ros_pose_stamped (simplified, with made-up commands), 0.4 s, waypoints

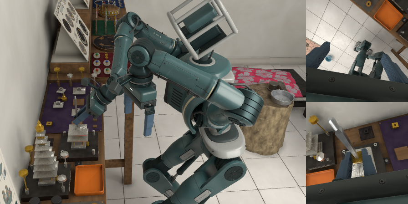R 514 99 141, 71 -1 -70, -1 -100 0, 21. L 323 383 337, 2 3 -100, 37 -93 -2, 110. Base. Camera 423 1172 923, -15 -82 -55, -99 14 6
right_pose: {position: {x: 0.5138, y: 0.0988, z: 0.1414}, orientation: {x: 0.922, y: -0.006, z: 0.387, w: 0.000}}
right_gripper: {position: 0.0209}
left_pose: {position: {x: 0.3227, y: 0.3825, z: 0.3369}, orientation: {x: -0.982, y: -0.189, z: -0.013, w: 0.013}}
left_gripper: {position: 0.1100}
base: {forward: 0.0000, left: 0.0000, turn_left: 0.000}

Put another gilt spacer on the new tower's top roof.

right_pose: {position: {x: 0.5148, y: 0.0988, z: 0.1168}, orientation: {x: 0.922, y: -0.006, z: 0.387, w: 0.000}}
right_gripper: {position: 0.0000}
left_pose: {position: {x: 0.3228, y: 0.3826, z: 0.3369}, orientation: {x: -0.982, y: -0.189, z: -0.013, w: 0.013}}
base: {forward: 0.0001, left: 0.0001, turn_left: 0.000}
